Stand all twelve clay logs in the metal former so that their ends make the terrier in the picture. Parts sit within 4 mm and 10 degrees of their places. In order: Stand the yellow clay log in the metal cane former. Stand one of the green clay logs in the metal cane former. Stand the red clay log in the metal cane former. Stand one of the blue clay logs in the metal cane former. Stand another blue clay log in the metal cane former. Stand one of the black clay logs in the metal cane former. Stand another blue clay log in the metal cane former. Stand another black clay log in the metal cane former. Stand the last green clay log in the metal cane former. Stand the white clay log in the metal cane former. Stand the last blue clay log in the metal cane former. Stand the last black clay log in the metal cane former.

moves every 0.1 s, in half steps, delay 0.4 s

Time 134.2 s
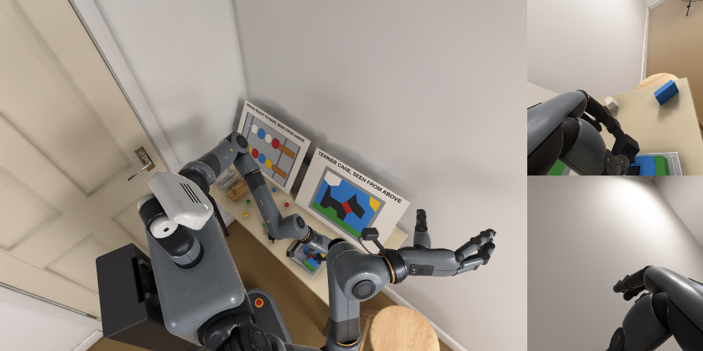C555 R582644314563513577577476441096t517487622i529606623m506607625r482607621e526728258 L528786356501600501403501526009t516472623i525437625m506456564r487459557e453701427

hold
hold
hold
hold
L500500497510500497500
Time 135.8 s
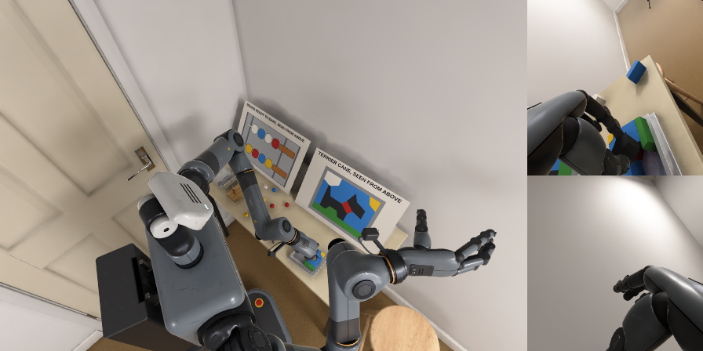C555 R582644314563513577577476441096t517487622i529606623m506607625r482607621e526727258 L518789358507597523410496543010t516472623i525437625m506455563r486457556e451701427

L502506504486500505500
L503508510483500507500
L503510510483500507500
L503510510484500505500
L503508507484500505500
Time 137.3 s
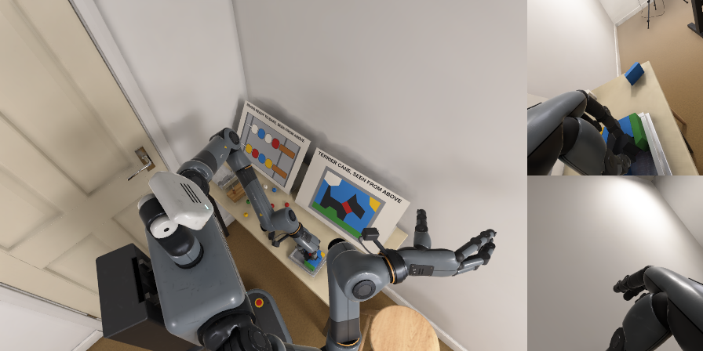C555 R582644314563513577577476441096t517487622i529606623m506607625r482607621e526727258 L519795360499600501410499544010t517472623i525437625m506455563r486457556e447700429

L500500500t502488497
hold
hold
hold
hold
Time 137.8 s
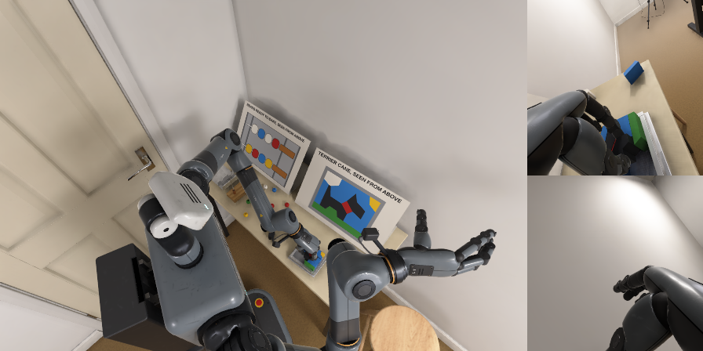C555 R582644314563513577577476441096t517487622i529606623m506607625r482607621e526727258 L519796360499600501410499544010t517473623i525437625m506455563r486457556e448701428

Lt501494499i499506499
Lt501500500i500500501
Lt500501500i500499500
Lt500501500i500498500
Lt500502499i500497499
Lt500502500i500497500
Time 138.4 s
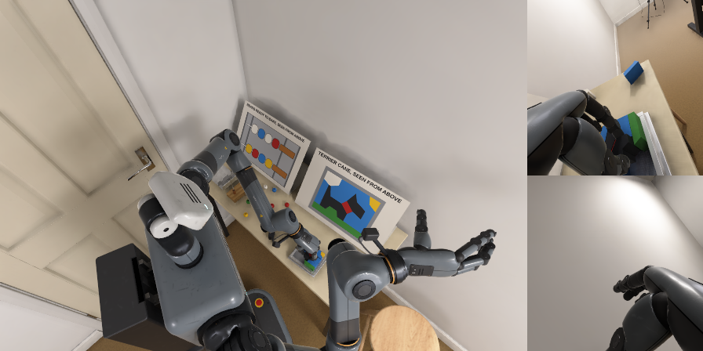C555 R582644314563513577577476441096t517487622i529606623m506607625r482607621e525727258 L519796360499600501410499544010t516473623i525437625m506455563r486457556e447701428

L500500500t500504500i500495500
Lt500502500i500495500
hold
hold
Li500501500
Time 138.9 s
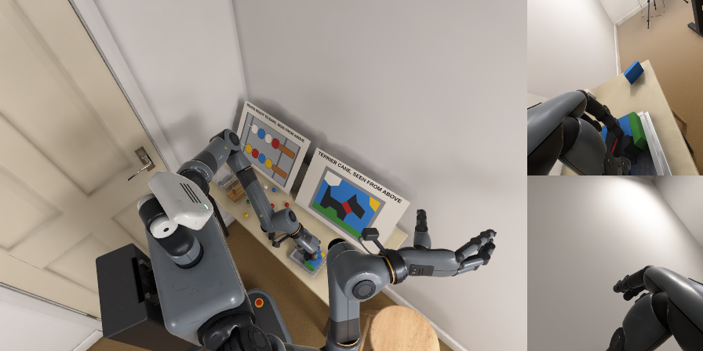C555 R582644314563513577577476441096t517487622i529606623m506607625r482607621e525727258 L519796360499600501410499544014t516476623i525434625m506455563r486457556e447701428

hold
L500492500
L500476500
L500474500m500501505r500502504
Li500499500m500502507r500501505
Lm500501508r500501505
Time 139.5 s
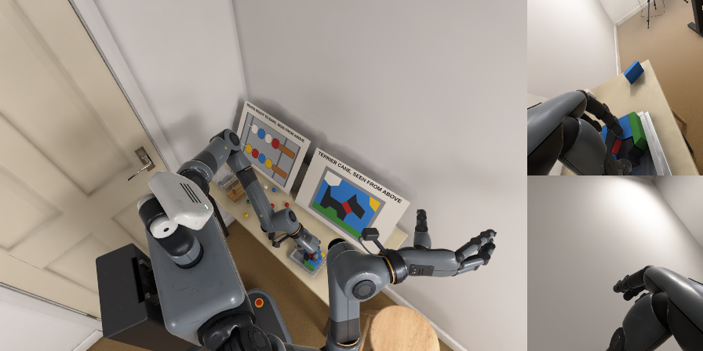C555 R582644314563513577577476441096t517487622i529606623m506607625r482607621e525727258 L519796360499600501410499544018t516478623i526431625m506455563r486457556e447701428

Lm500500506r500501506
Lm500499505r500501505
L500494500i500501500r500501505
L500484500t501496500i500503500m500500501r500500502
L500478503t501498500i500501500m500500501r500500501
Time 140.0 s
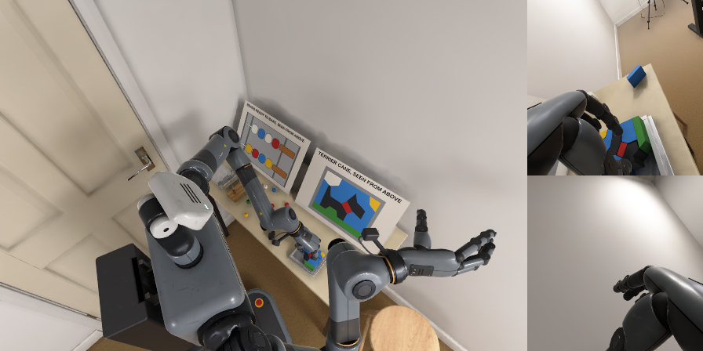C555 R582644314563513577577476441096t517487622i529606623m506607625r482607621e525727258 L519792360499600501410499544017t516478623i526430625m506457571r487458561e447699429

L501474506500498500500i500501500
L499478522499494502500t501495499i500505499m500500499r500500499
L501490550498486503500t500501500i500500501m500500501r500500501
L500498579495478504500t500496499i500504499m500500499r500500499
L498502605494470505500t499501501i500499501m500500501r500500501
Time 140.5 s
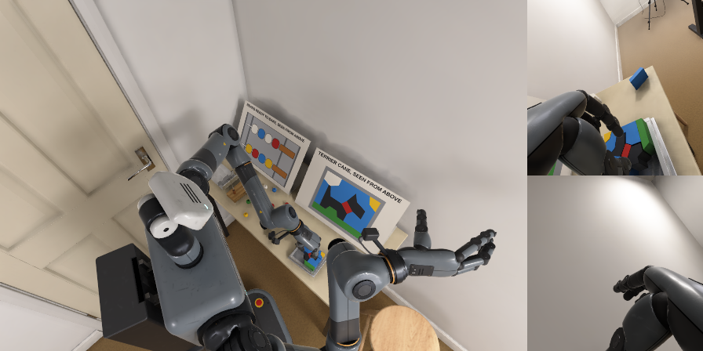C555 R582644314563513577577476441096t517487622i529606623m506607625r482607621e525727258 L519789361499600501410499544015t517475623i525432625m506456575r487460566e447697430

L490502619494466505500t500498500i500503499m500500499e448464514
L488500619492466504500t500495499i499506498m500500498r500500498
L483502616492466504500t500501500i500499500m500500501r500500501
L478502615492464504500m500500501r500500501
L474500612493464503500r500500501
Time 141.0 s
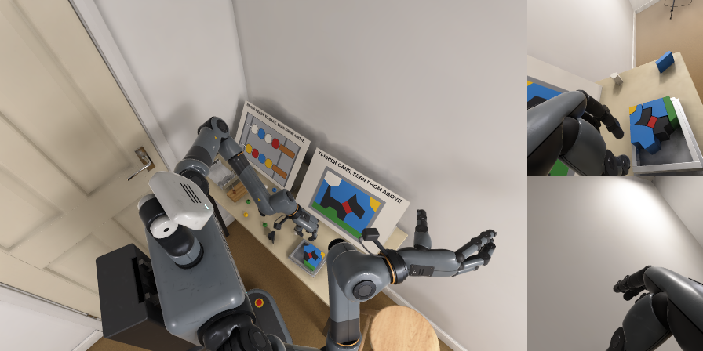C555 R582644314563513577577476441096t517487622i529606623m506607625r482607621e525727258 L519787380496600496403497526011t517473623i525434625m506456575r487460566e439690433

L468500610493464503500
L461502605493464503500
L456502602493464503500
L453502599492464501500
L448500596492464501500
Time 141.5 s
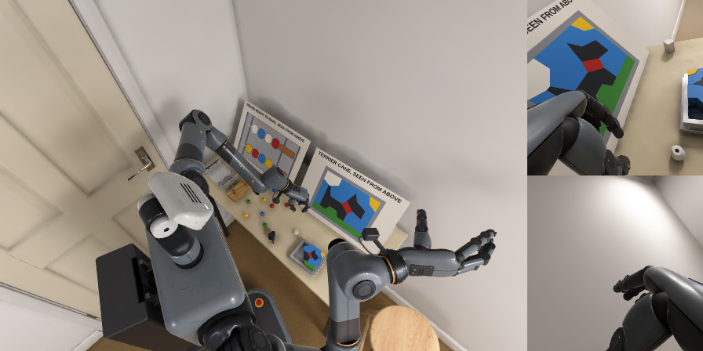C555 R582644314563513577577476441096t517487622i529606623m506607625r482607621e526727258 L512786411496599487400495493012t517474623i525434625m506456575r487460567e424682435

L442500591493466500500
L436500589491466499500
L430502587491464499500
L427500583492464497500
L421500581494464498500
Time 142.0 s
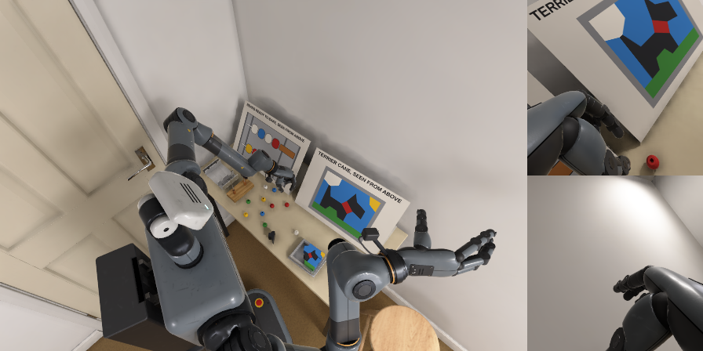C555 R582644314563513577577476441096t517487622i529606623m506607625r482607621e526727258 L499786437500598479408492461013t517474623i525434625m506456575r487460567e413678433

L414502578494464498500
L410502573492464497500
L404502571492464497500
L402504567494464495500
L395514563495464494500
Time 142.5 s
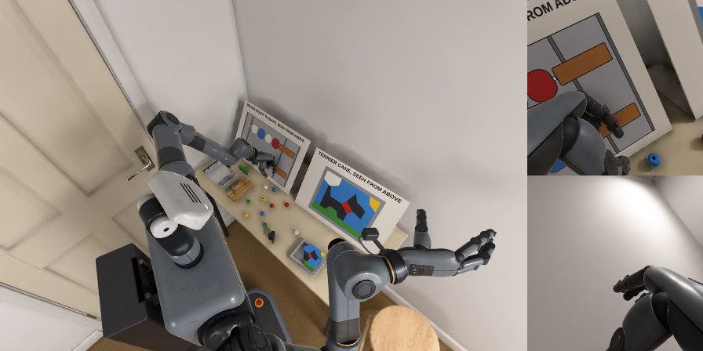C555 R582644314563513577577476441096t517487622i529606623m506607625r482607621e526727258 L479786460510596473426490434013t517474623i525434625m506456575r487460567e400677429

L401528555496468495500
L417542543495474496500
L443544528497482498500
L472534514
L492520504500496500500
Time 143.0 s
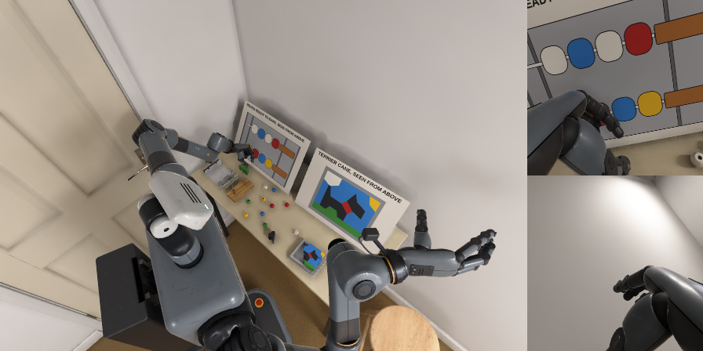C555 R582644314563513577577476441096t517487622i529606623m506607625r482607621e525727258 L453788478524593472451487414013t517474623i525434625m506456575r487460567e387679423

hold
hold
L500500500
hold
hold
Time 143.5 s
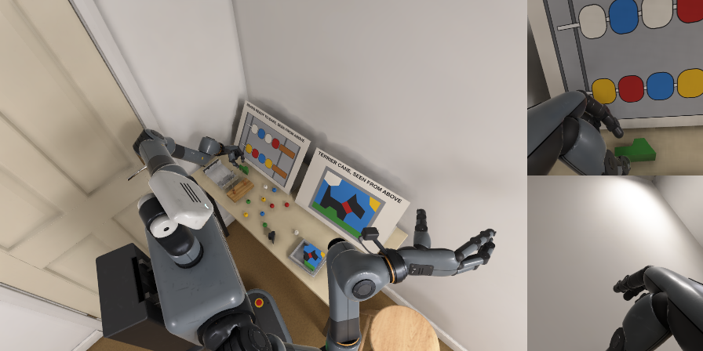C555 R582644314563513577577476441096t517487622i529606623m506607625r482607621e526727258 L442797483529592473461486409013t517474623i525434625m506456575r487460567e384687420

L505510496
L510520493
L509524494
L504520498
L501514498
L501508498
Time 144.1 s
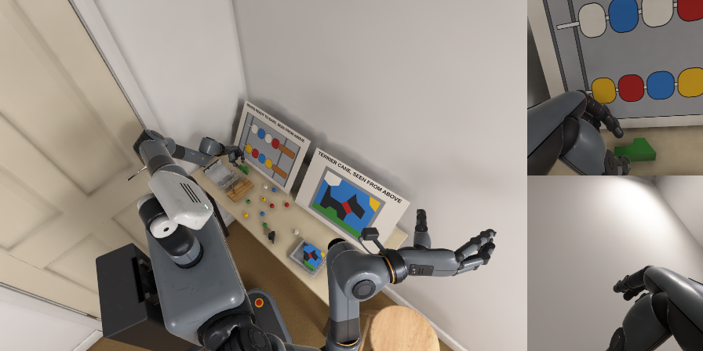C555 R582644314563513577577476441096t517487622i529606623m506607625r482607621e526727258 L443798483529592474461486409013t517474623i525434625m506456575r487460567e385688420

hold
L500502500
hold
hold
Lt500498500i500502500
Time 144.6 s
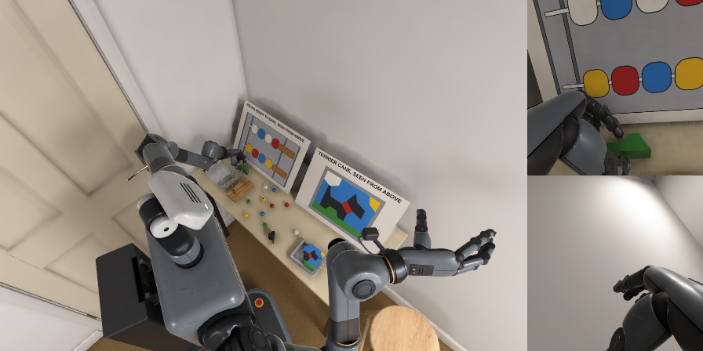C555 R582644314563513577577476441096t517487622i529606623m506607625r482607621e526727258 L444802482529592474461486409013t517474623i525434625m506456575r487460567e386693420

Lt500496500i500504500
Lt500496500
Lt500496500i500504500
Lt500497500i500504500
Lt500497500i500504500
Lt500497500i500504500
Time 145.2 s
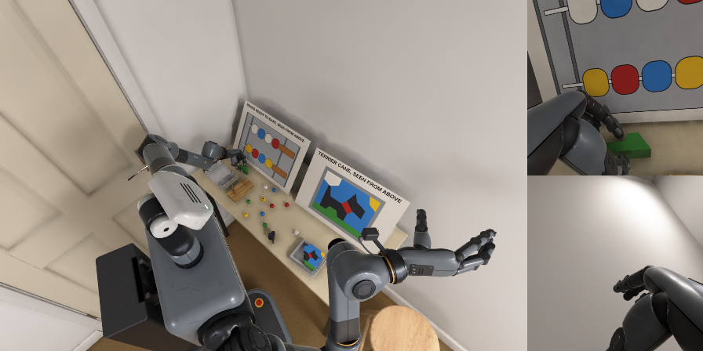C555 R582644314563513577577476441096t517487622i529606623m506607625r482607621e526727258 L444803482529592474461486409010t517473623i525435625m506456575r487460567e386693420

Lt500497500i500505500
Lt500497500i500505500
Lt500498500i500503499
L498500499t501494498i500506497m500500498r500500498
Lt501489496i499510495m500500497r500500497
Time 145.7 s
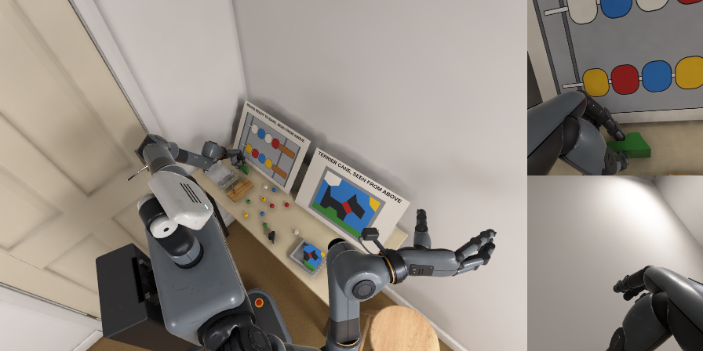C555 R582644314563513577577476441096t517487622i529606623m506607625r482607621e526727258 L444803482529592474461486409003t517468623i525441625m506456575r487460567e386693420

L500498500
L500488500t501489497i499511496m500500497r500500497
L503474500t502490497m500500497r500500497
L513454492t503490497m500500497
L529440484m500500497r500500497
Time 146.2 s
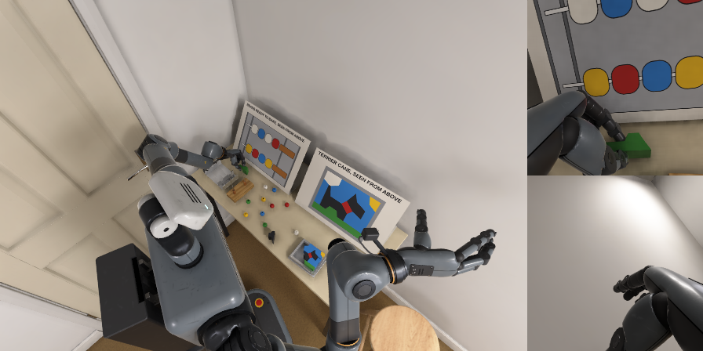C555 R582644314563513577577476441096t517487622i529606623m506607625r482607621e526727258 L444803482529592474461486409000t517466623i524443624m506456573r487460565e386693420

L556438467
L581446450500498500500m500500497r500499497
L593466436
L595486430499498502500m500500497r500499498e519498511
Re500500500 L592496428e522510514
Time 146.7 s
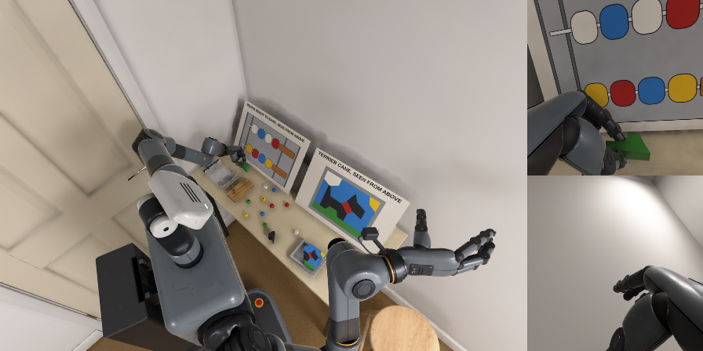C555 R582644314563513577577476441096t517487622i529606623m506607625r482607621e526727258 L447794480529592474461486409000t516466623i524443624m506456569r487460561e384685420

L587498427498498499500e519526508
L579500421t503490497m500499498r500499499e514534505
L575496416500498500500e515538503
L567500415e514546501
L565498414e517552497
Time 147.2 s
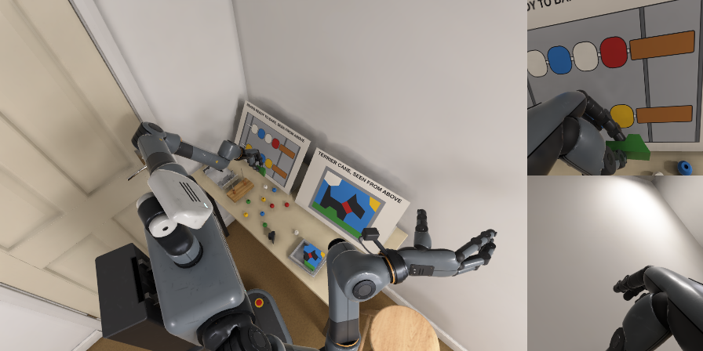C555 R582644314563513577577476441096t517487622i529606623m506607625r482607621e525727258 L471786464529592474463486408000t516466623i524443624m506456565r487458557e386681422

L557500411497498500500e516554495
L552498407e517558490
L546498402500498500500e519562487
L540498400500498500500e522562484
L534498399e522562479
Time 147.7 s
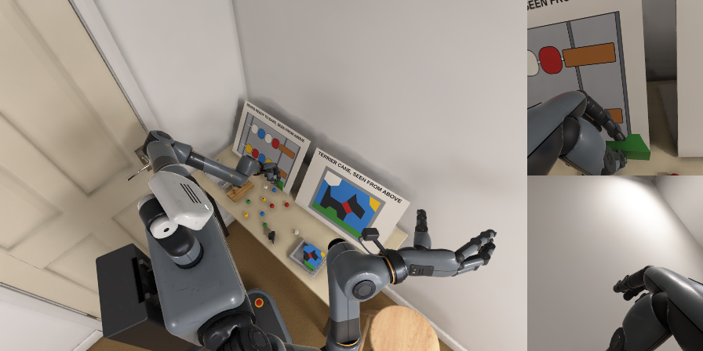C555 R582644314563513577577476441096t517487622i529606623m506607625r482607621e526727258 L491786442529592475465486408000t516466623i524443624m506455563r486457557e390693422

L531500396498498499500e523564475
L523500393e525566469
L517500391499498502500e526564464
L512498388499498502500e529562459
L507500384e528560454
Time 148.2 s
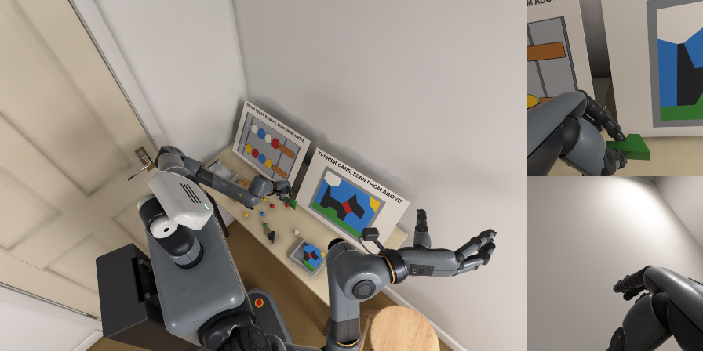C555 R582644314563513577577476441096t517487622i529606623m506607625r482607621e526727258 L503786416529592474467485407000t516466623i524443624m506455563r486457557e395710419

L501500382498498499500e526558450
L497500384e526554447
L494506402499498502500t504490497e524544450
L492514423499498502500e518532458
L494516454
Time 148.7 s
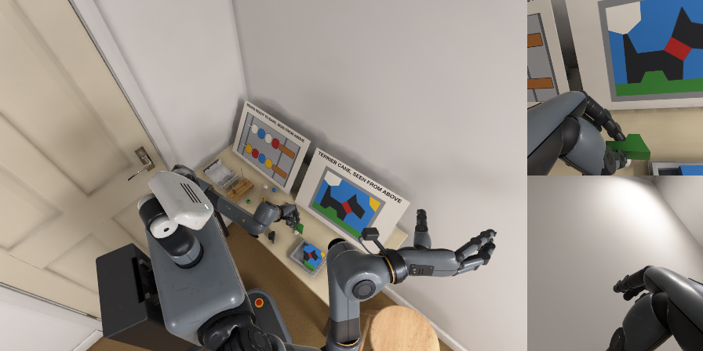C555 R582644314563513577577476441096t517487622i529606623m506607625r482607621e526727258 L508786386529592475468484406000t516466623i524443624m506455563r486457557e403727408

L497514480
L498508496
hold
L500500500
hold
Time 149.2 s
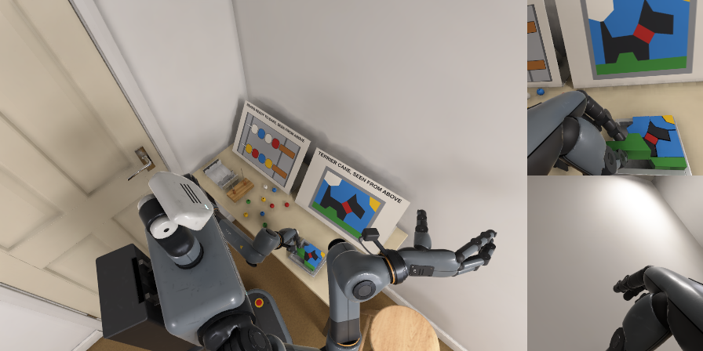C555 R582644314563513577577476441096t517487622i529606623m506607625r482607621e526727258 L507788362530592475470484406000t517466623i524443625m506455563r486457557e408737397

hold
L498502496504502495500
L496502492507506490500
L495506494504504491500
L498510499
L500512500
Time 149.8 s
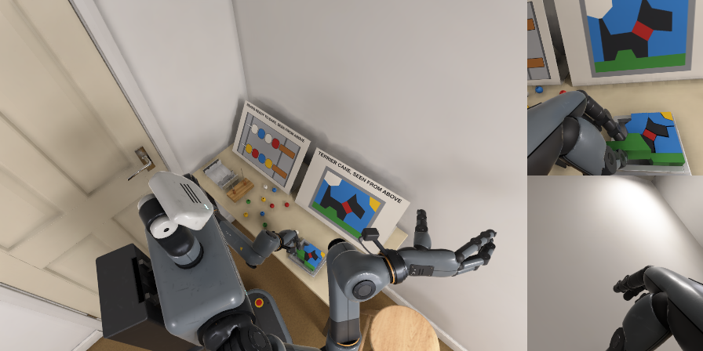C555 R582644314563513577577476441096t517487622i529606623m506607625r482607621e526727258 L507789361530592475470484406000t517466623i524443625m506455563r486457557e408738396

L500510500
L500510500
L500512500
L502512501
L503510500
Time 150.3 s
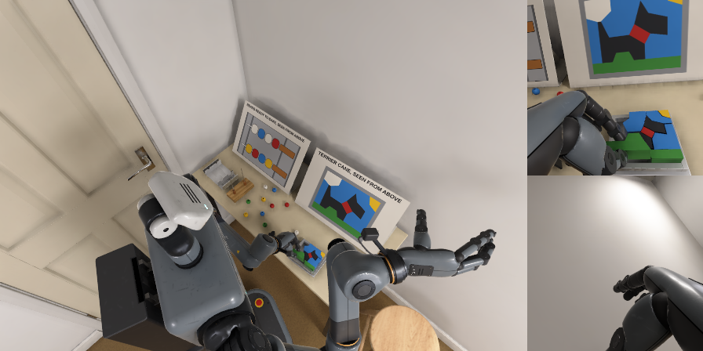C555 R582644314563513577577476441096t517487622i529606623m506607625r482607621e526727258 L507791361534591477467488406000t517466623i524443625m506455563r486457557e406737396

L503510500
L503510500
L502510501
L500510500
L500512500
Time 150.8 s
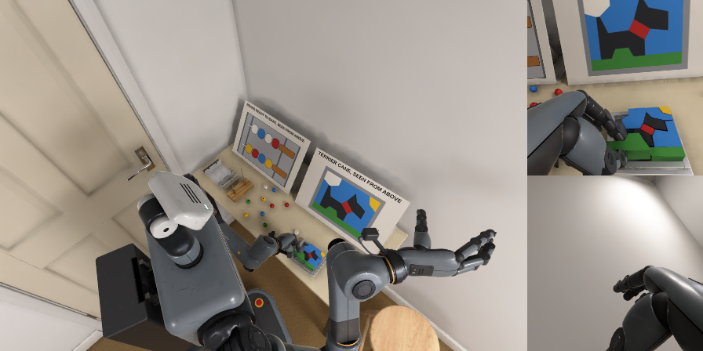C555 R582644314563513577577476441096t517487622i529606623m506607625r482607621e526727258 L507795361534591476467488406000t517466623i524443625m506455563r486457557e407738396

L500512500
L500510500
L500508500500500503500e509500504
L500508500500500510500
L500506500499500512500
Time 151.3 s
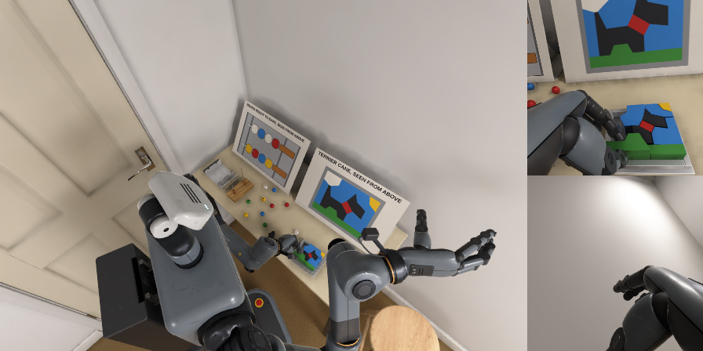C555 R582644314563513577577476441096t517487622i529606623m506607625r482607621e526727258 L507798361534591476467488406000t517466623i524443625m506455563r486457557e407738395

L500504500499500509500
hold
L498502499
hold
L500502500
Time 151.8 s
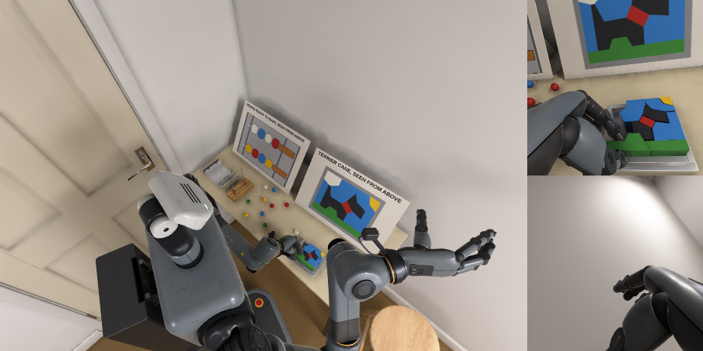C555 R582644314563513577577476441096t517487622i529606623m506607625r482607621e526727258 L507800361529593476468486406000t517466623i524443625m506455563r486457557e409739395

hold
hold
L500500500
hold
hold
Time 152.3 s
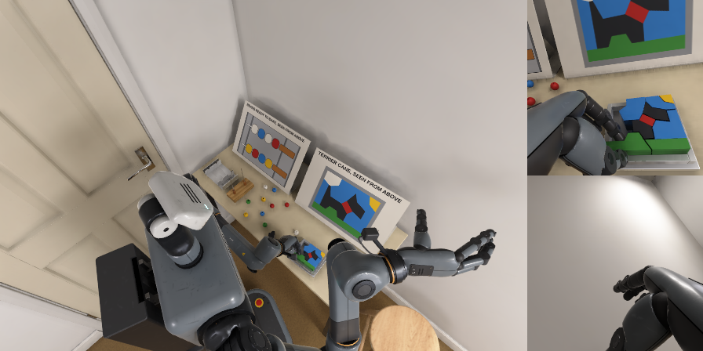C555 R582644314563513577577476441096t517487622i529606623m506607625r482607621e526727258 L507801361528593476468485406000t517466623i524443625m506455563r486457557e410739395

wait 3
Lt501495499i499506498
Lt500499500i500501500
Lt500501500i500499500
Lt500501500i500498500
Lt500502500i500498500
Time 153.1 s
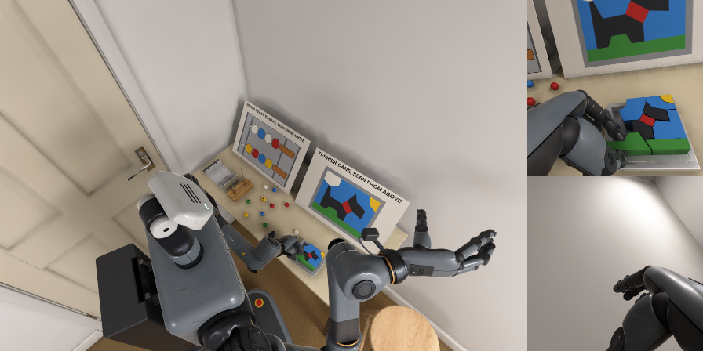C555 R582644314563513577577476441096t517487622i529606623m506607625r482607621e526727258 L507801361528593476468485406000t517466623i524443625m506455563r486457557e410739395

Lt500503500i500497500
Lt501509500i501490500m500501504r500501504
Lt501510500i501489500m500502507r500502506
Li501491500m500502508r500503507
Lt500504500m500500507r500501505
Li500498500m500499505r500500504
hold
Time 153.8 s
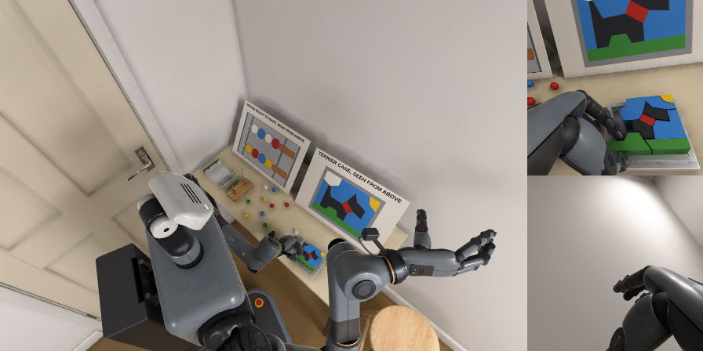C555 R582644314563513577577476441096t517487622i529606623m506607625r482607621e526727258 L507801361527593476468485406007t516471623i525438625m506455564r487458557e410739395

Lr500500502
Lm500500501
L500494500
L500484500
L500470500
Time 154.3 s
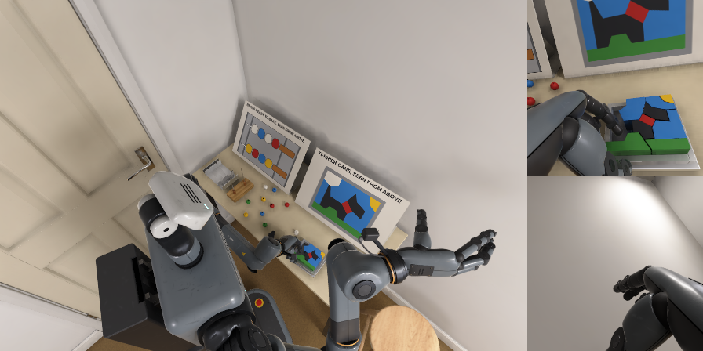C555 R582644314563513577577476441096t517487622i529606623m506607625r482607621e526727258 L507801361528593476468485406020t517479623i526429625m506456574r487460566e410739395

L504456498
L520458497500498500500
L541472490500494497500
L566486484499492494500e556522477
L586496481499490492500e575524468
L600500478499488492500e585524461
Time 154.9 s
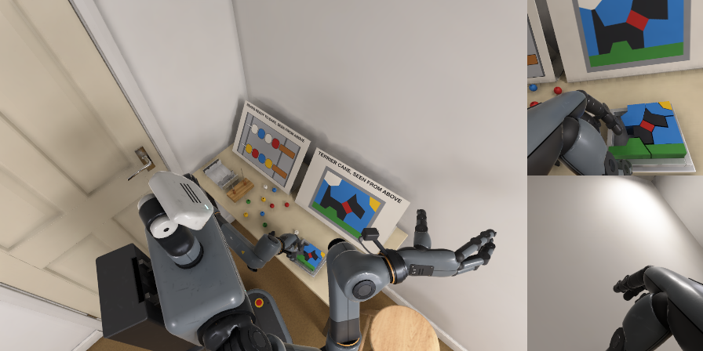C555 R582644314563513577577476441096t517487622i529606623m506607625r482607621e526727258 L507794361528593476468485406020t517479623i526429625m506456575r487460566e409739395

L604502476499486492500e590518454
L604500476497486490500e588510453
L604500476497486490500e587502454
L602502478498486489500e588496453
L602504478500486490500e588488453
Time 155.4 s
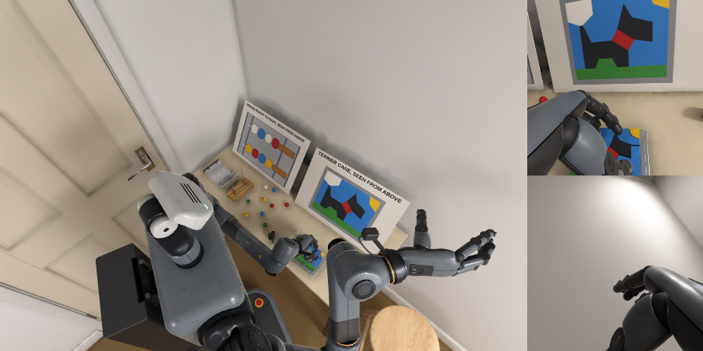C555 R582644314563513577577476441096t517487622i529606623m506607625r482607621e526727258 L527791357534591478475486404020t517479623i526429625m506456575r487460566e425744388

L592514478499488492500e580482454
L575526482499490492500e565480461
L547530490
L524526495500498497500
L507518500
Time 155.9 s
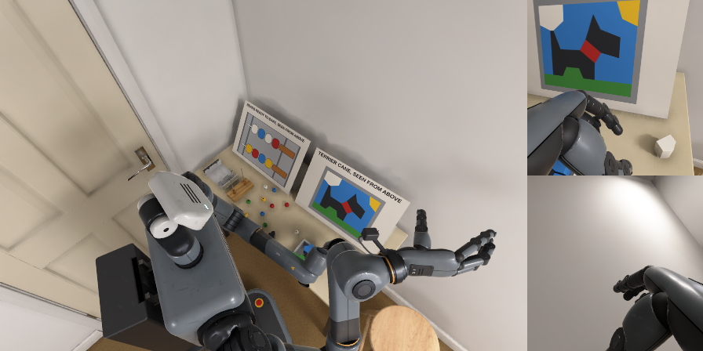C555 R582644314563513576577476441096t517487622i529606623m506607625r482607621e526727258 L555791351545588482487486402020t517479623i526429625m506456575r487460566e450744375

hold
hold
hold
L511510495500498500500
L520522490500496500500e529486484
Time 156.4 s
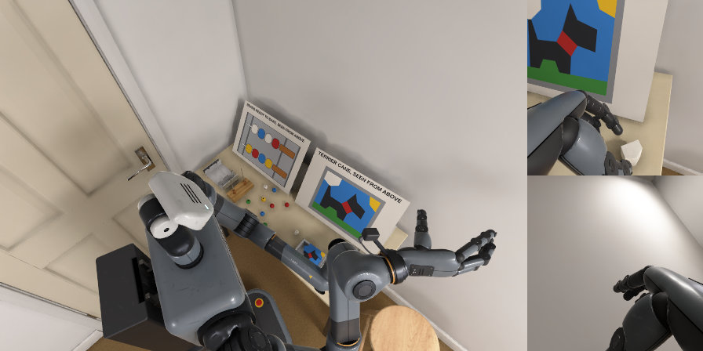C555 R582644314563513577577476441096t517487622i529606623m506607625r482607621e526727258 L568797348549586483491486401020t517479623i526429625m506456575r487460566e461741369

L517524490500496500500e529486491
L507520497e517490500
L500514500
L499508502
hold
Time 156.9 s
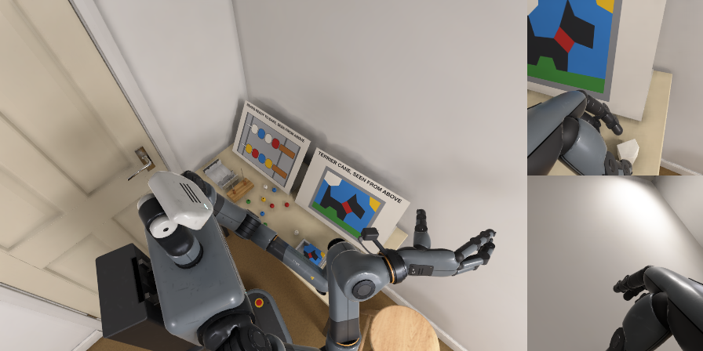C555 R582644314563513577577476441096t517487622i529606623m506607625r482607621e526727258 L570800348549586484492486401020t517479623i526429625m506456575r487460566e464740367

hold
hold
hold
L500500500t500498500i500502500
Lt500496500i500505500
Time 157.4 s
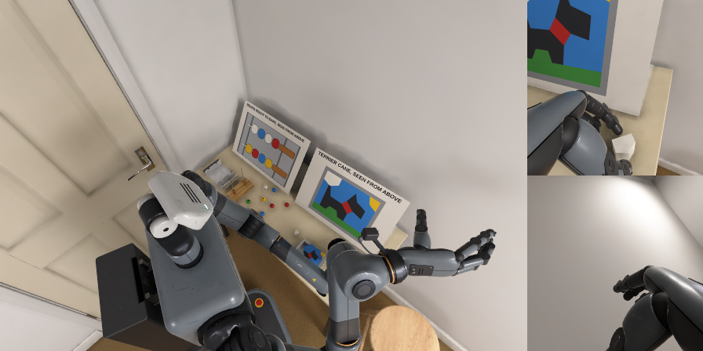C555 R582644314563513577577476441096t517487622i529606623m506607625r482607621e525727258 L570803347549586485493486401020t517479623i526429625m506456575r487460566e466738367

Lt500496500
Lt500496500i500505500
Lt500497500i500505500
Lt500497500i500505500
Lt500497500i500505500
Lt500497500i500505500
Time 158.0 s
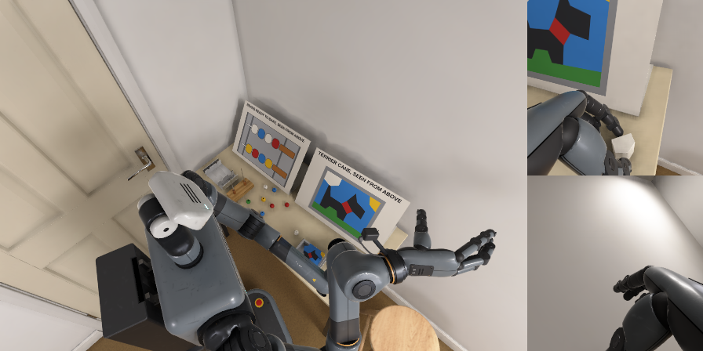C555 R582644314563513577577476441096t517487622i529606623m506607625r482607621e525727258 L571803347549586485493486401015t517476623i525432625m506456575r487460566e466738366

Lt500499500i500502499
Lt500495499i499506498m500500499r500500499
Lt501491498i500509497m500500497r500500497
Lt501490497i499509497
L500498500t501489497i499510497m500500497r500500497
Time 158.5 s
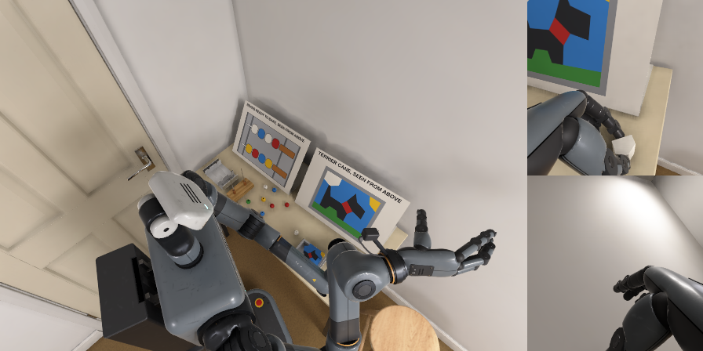C555 R582644314563513577577476441096t517487622i529606623m506607625r482607621e525727258 L571803347549586485493486401009t517473624i525438625m506456575r487460566e466738366

L500488500t502489497i499511496m500500497r500500497
L496474502m500500497r500500497
L487456508500504500500m500500497r500500497
L473440517500508500500m500500497r500500497
L447438533500516500500t503489497m500500497e438518571
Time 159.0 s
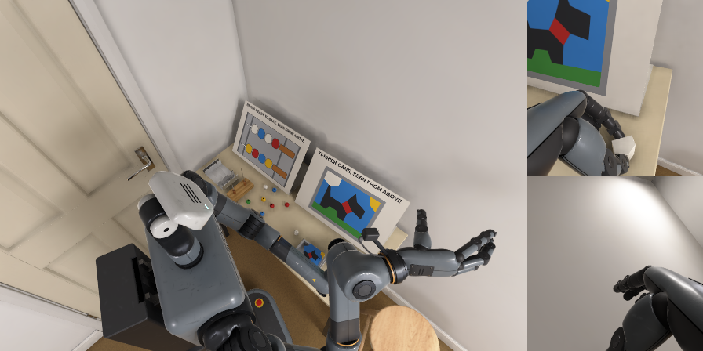C555 R582644314563513577577476441096t517487622i529606623m506607625r482607621e525727258 L571803347549586485493486401007t516471623i525439625m506456572r487460564e466738366

L423446545500524500500m500500497r500499498e414516591
L407466554498530499500e397508598
L399484558497534500500m500499498r500499498e385494597
L393496559499534502500e383478593
L395498557500534500500e384460589
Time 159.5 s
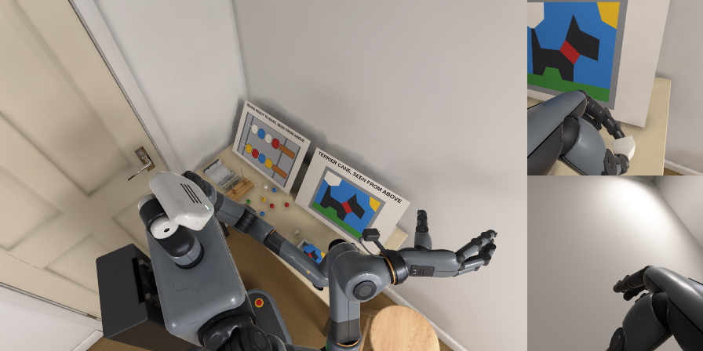C555 R582644314563513577577476441096t517487622i529606623m506607625r482607621e525727258 L564791351548586481487486402007t516471623i525439625m506456567r487460559e458741376

L397500557499534502500m500500499r500498499e387444584
L401502555499532502500e398432577
L414510547499526502500e416432558
L435518535499520502500e440444538
L463518520500512500500
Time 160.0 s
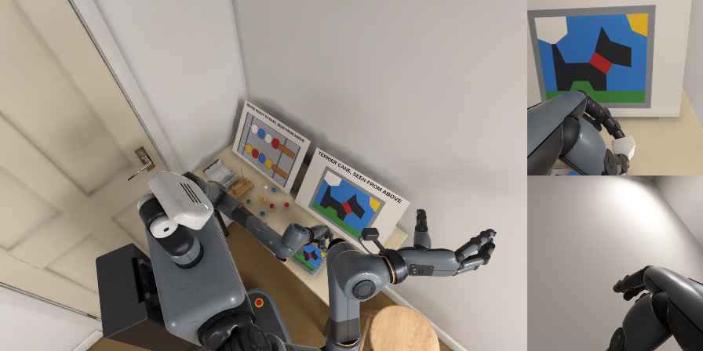C555 R582644314563513577577476441096t517487622i529606623m506607625r482607621e525727258 L537786365540586467458485410007t516471623i525439625m506455564r487459557e427738401

L486516509500506500500
L496510505
L499504502
hold
hold
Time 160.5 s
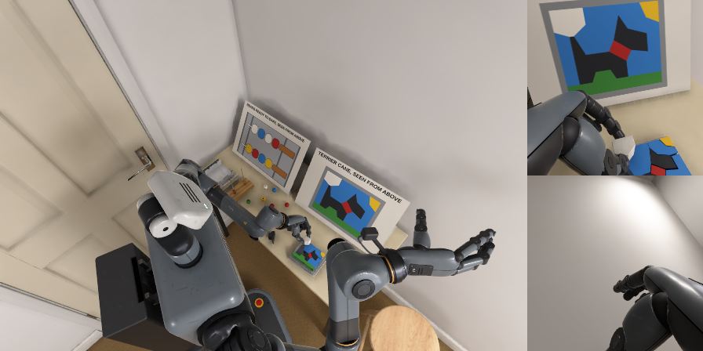C555 R582644314563513577577476441096t517487622i529606623m506607625r482607621e525727258 L516789375531586459440484422007t516471623i525439625m506455564r486457556e408723414

L500500500500498500500
L503500502500496500500
L503504502502496501500
L502508501
L500510500
